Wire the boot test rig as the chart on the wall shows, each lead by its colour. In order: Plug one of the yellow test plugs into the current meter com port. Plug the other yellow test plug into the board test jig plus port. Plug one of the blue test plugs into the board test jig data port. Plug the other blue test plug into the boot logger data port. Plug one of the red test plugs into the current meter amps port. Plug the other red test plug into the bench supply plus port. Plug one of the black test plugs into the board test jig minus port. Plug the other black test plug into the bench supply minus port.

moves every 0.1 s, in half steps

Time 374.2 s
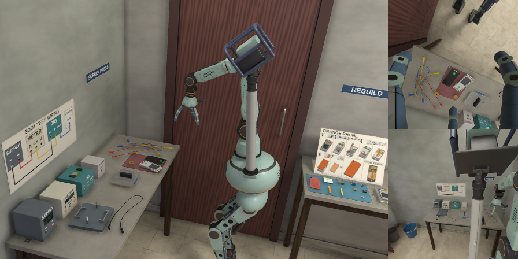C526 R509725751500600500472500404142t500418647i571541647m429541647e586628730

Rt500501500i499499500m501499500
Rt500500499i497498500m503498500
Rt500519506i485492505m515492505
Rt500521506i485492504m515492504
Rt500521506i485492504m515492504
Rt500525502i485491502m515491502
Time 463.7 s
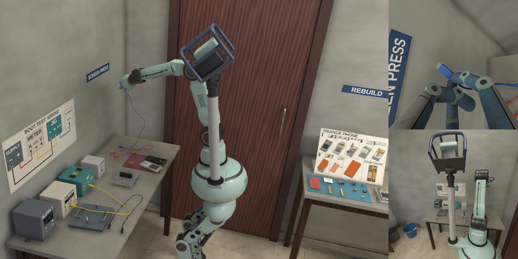C526 R402690779450550571529587459009t500525608i506501644m494501644e513633705

R484452388505482504500
R485470382504482502500
R484484378501480502500
R487496378498480501500
R489508381498482497500
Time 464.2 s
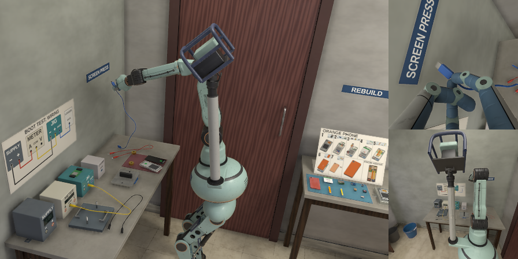C526 R397680743436546561534589468009t500525608i506501644m494501644e522630700

R491518380498482497500
R492528379495480496500
R496538384494480495500
R500550386494482492500
R502558390494482492500
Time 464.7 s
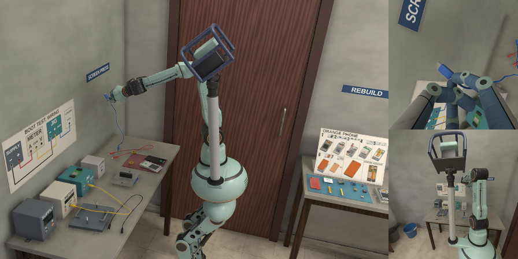C526 R396689710429551548543586472009t500525608i506501644m494501644e522630697

R505566397493482490500
R508574402492484488500
R509582407492484488500
R511586413491484487500
R511590417491486487500
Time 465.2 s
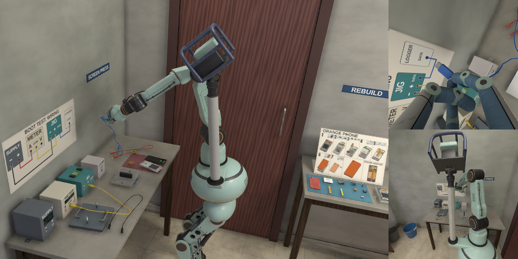C526 R398710683428561533556579475009t500525608i506501644m494501644e515632693

R511596424493486486500
R510602433490486485500
R508606441488486486500
R508612451488486486500
R507616461487486485500
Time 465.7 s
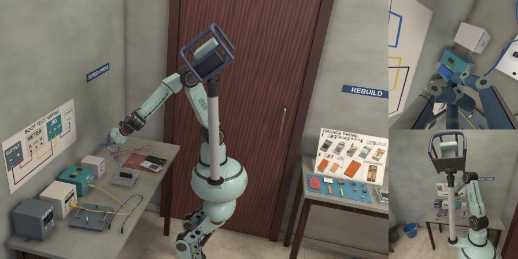C526 R401739664434572519568569476009t500525608i506501644m494501644e502638685

R505620472485488486500
R503622483485488486500
R500620490487488487500
R497620492487490487500
R491614497490492490500
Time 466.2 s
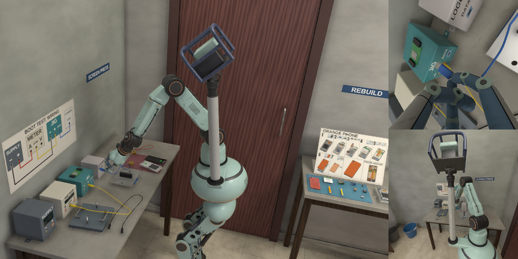C526 R402773659443582502579556476009t500525608i506501644m494501644e483651680

R484600499493494493500
R483570500495496496500
R485542503
R492516503
hold
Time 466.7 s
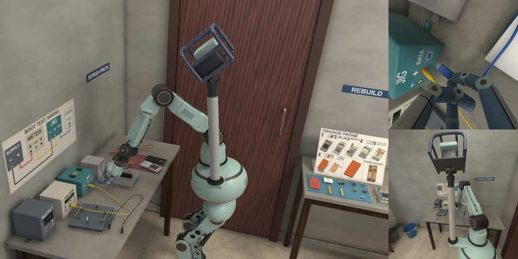C526 R399790659446584498582552476009t500525608i506501644m494501644e472662679

hold
hold
hold
R494500502502500496500
R489498502504500492500
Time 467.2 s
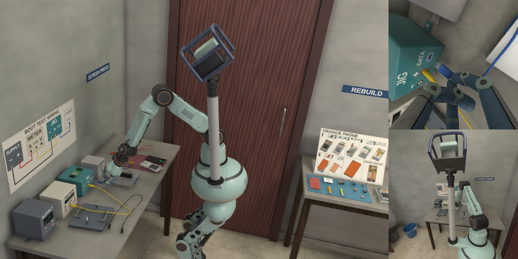C526 R398790659447585499583551477009t500525608i506501644m494501644e472662679

R488498501506500491500
R488498501506498491500
R487500502504498492500
R487498502504500492500
R487498502506500491500
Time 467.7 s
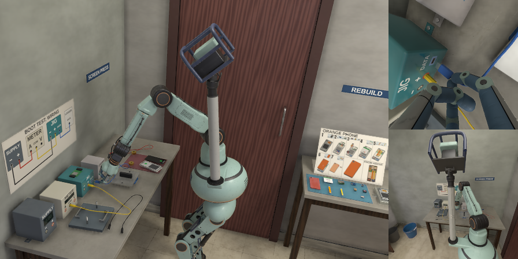C526 R394790660454589503587545480009t500525608i506501644m494501644e471664678

R488498501503498491500
hold
R500500500502500499500
hold
hold
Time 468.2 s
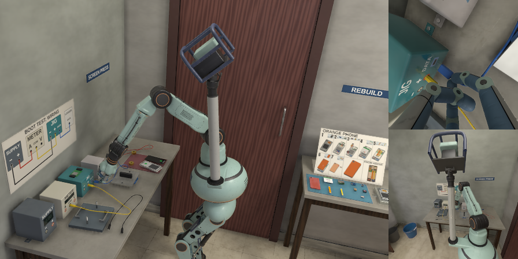C526 R393790660457590504588543481009t500525608i506501644m494501644e470665678

R496500501502500499500
R491502501503502498500
R489502502504502499500
R491500501
R493498500
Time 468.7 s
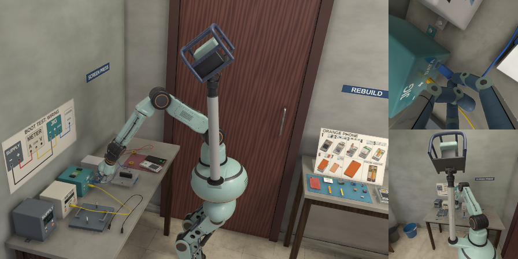C526 R391790660458591507589542482009t500525608i506502644m494501644e469666677

R494498502
hold
hold
hold
hold
R496500501
